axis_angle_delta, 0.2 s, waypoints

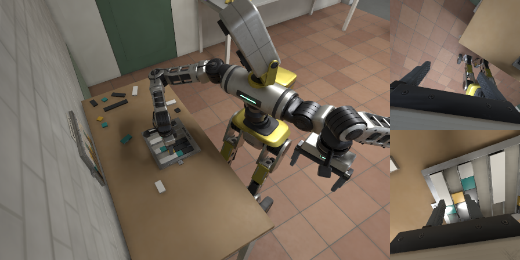R 382 -233 55, 0 0 -100, -38 -93 0, 46. L 300 349 377, 0 0 -100, 0 -100 0, 110. Base. Camera 757 368 975, -44 -48 -75, -69 72 -5

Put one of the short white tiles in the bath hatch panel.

right position: 2.6 1.7 0.7; rotation: 0.00 0.00 -1.00 14.0
left position: 0.1 0.0 -0.1
base: 0.0 0.0 0.0
